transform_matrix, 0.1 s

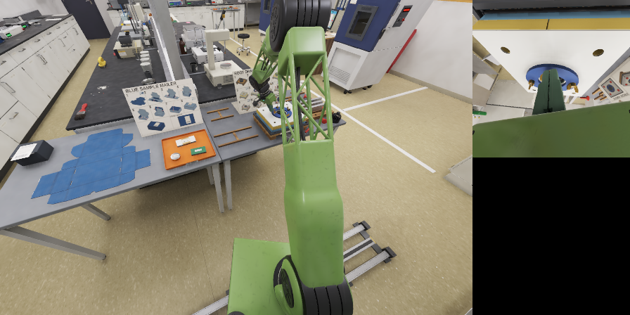R 949 48 124, 10 -45 -89, 78 59 -21, 0. Base. Head 5 49. Camera 18 202 704, 66 6 -75, 9 -100 0
matrix: -0.622 0.777 0.100 0.949 0.667 0.592 -0.452 0.048 -0.410 -0.214 -0.886 0.124; gripper: 0.000
base: 0.000 0.000 0.000
head: 0.091 0.850

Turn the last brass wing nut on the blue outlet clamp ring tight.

matrix: -0.719 0.692 0.055 0.949 0.660 0.706 -0.256 0.051 -0.216 -0.148 -0.965 0.125
